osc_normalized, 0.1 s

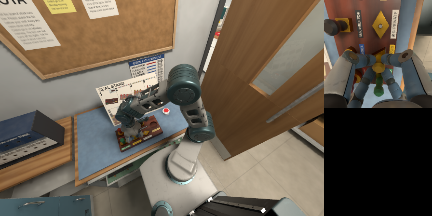R 348 165 97, 7 4 -100, -72 70 -3, 22, tips 0 -19 157, 22 0 157, 0 22 157, -20 0 157. Base. Head -26 52. Camera 7 130 750, 55 -27 -79, -44 -90 0

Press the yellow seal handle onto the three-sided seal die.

[-0.001, -0.003, 0.037, -0.015, -0.001, -0.001, 0.60, 0.000, -0.024, 0.000, 0.020, 0.000, 0.001, 0.000, 0.021, 0.001, -0.021, 0.000, 0.001, 0.000, 0.000, 0.000, 0.000, 0.000]
